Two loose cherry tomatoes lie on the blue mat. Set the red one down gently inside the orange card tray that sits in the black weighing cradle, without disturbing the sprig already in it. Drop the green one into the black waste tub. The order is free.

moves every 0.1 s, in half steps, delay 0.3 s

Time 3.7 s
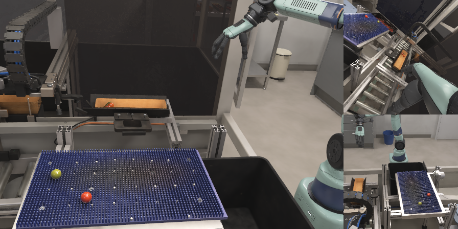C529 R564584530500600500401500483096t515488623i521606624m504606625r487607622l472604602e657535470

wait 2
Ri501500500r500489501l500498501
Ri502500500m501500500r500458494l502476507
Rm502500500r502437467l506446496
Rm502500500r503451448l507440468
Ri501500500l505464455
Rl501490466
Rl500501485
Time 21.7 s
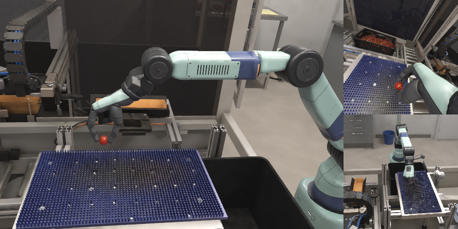C529 R466610420495597475401499515019t515530624i523564625m506565625r490542559l478540554e591559447

R518500639513486499500r500500499
R518500641513486499500t500507498
R516500641513486499500
R518500641513486499500
R518500639513486501500
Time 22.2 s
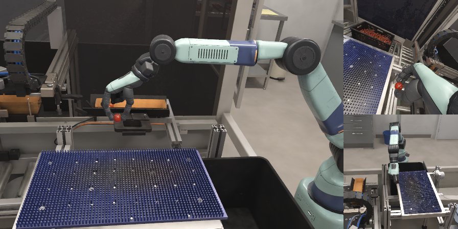C529 R471610452498599484400499504019t515530624i524563625m506565625r490542558l479541553e595557464

R518500639511488500500
R518500639511488500500
R518504639511490500500
R518508641511490500500
R517512637509492499500
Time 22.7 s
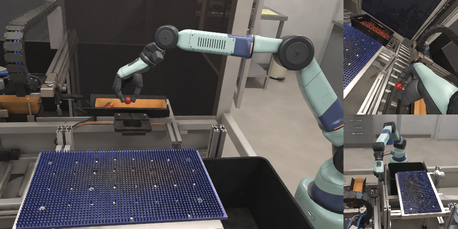C529 R474610479499600493400499495018t515531624i524563625m506565625r490542558l479541553e597559474

R515522632
R514530618503496499500
R513538600
R511542578
R508542555502500501500
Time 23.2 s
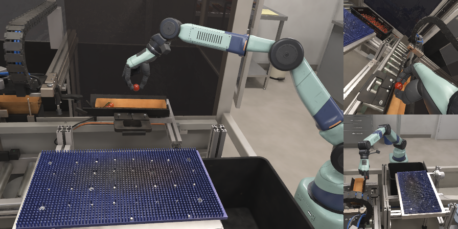C529 R478612507500600499401500488018t515531624i524563625m506565625r490542558l479541553e596566486

R505534535
hold
R501508507
hold
hold
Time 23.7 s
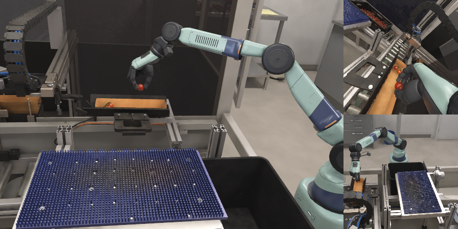C529 R480620524500600500401500487018t515531624i524563625m506565625r490542558l479541553e595572494

hold
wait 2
R498516499
R498534499
R498552499
R501560498
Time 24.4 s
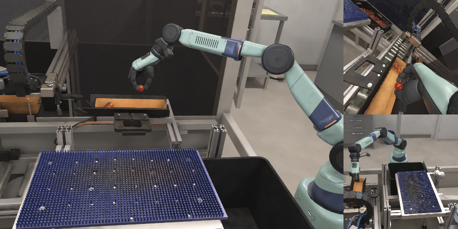C529 R480621524500600500401500487018t515531624i524563625m506565625r490542558l479541553e595572494

R499560497
R501556498
R500550500
R500546500
R499540502
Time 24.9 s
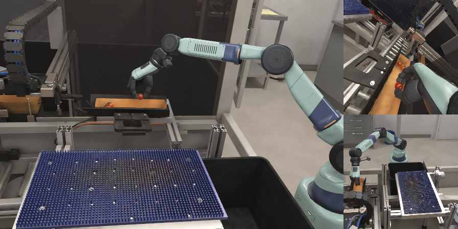C529 R480632524500600500401500487018t515531624i524563625m506565625r490542558l479541553e596573495

R500536500
R500528500
R500524500
R500520500
R500516500
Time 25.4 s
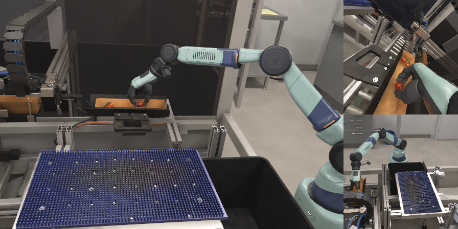C529 R480641524500600500401500487018t515531624i524563625m506565625r490542558l479541553e595575497

hold
hold
hold
Rt500503500i500498500m500498500
Rt500499500i500500501m500499500
